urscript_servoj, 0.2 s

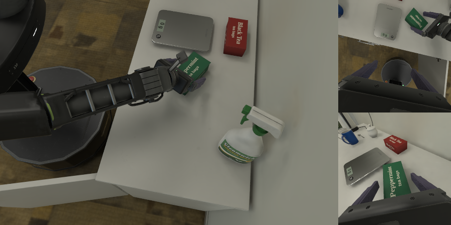R joints 25 73 49 76 -43 27 -43, 696 43 779, 35 66 -66, 88 -47 0, 106. L joints -25 7 -5 102 -19 79 25, 438 146 1033, 0 0 -100, 0 -100 0, 110. Torso joints 485. Camera 694 -406 1438, -4 40 -91, 98 18 3
servoj([0.4389, 1.2730, 0.8494, 1.3228, -0.7511, 0.4688, -0.7523]) # right
rq_move(9) # right
servoj([-0.4420, 0.1178, -0.0946, 1.7772, -0.3235, 1.3800, 0.4309]) # left
rq_move(0) # left
set_torso([0.485])

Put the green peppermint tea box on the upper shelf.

servoj([0.4033, 1.3226, 0.8334, 1.2661, -0.7574, 0.4570, -0.7602]) # right
